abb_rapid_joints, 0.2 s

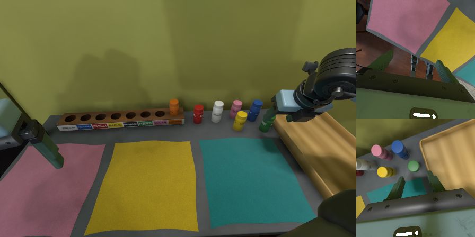R joints 99 88 -60 129 -109 85 -116, 452 -440 92, 39 -17 -91, -39 -92 0, 59. L joints 142 44 -88 116 -71 97 -106, 438 176 179, 0 0 -100, 0 -100 0, 110. Torso joints 318. Base. Head -20 43. Camera 220 -29 423, 69 -25 -68, -35 -94 0
T_ROB_R: MoveAbsJ [99.1,87.6,-59.8,129.0,-109.4,84.8,-115.8], vmax, fine, tool0;
T_ROB_R: g_MoveTo 59.2;
T_ROB_L: MoveAbsJ [142.4,43.6,-88.4,115.9,-70.7,97.1,-106.2], vmax, fine, tool0;
T_ROB_L: g_MoveTo 110.0;
Set_torso [317.7];
Set_base [0.0,0.0,0.0];
Set_head [-20.2,43.0];

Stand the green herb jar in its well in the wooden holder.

T_ROB_R: MoveAbsJ [98.1,86.8,-60.4,127.6,-110.7,83.6,-116.2], vmax, fine, tool0;
T_ROB_R: g_MoveTo 54.2;
Set_head [-20.2,43.1];
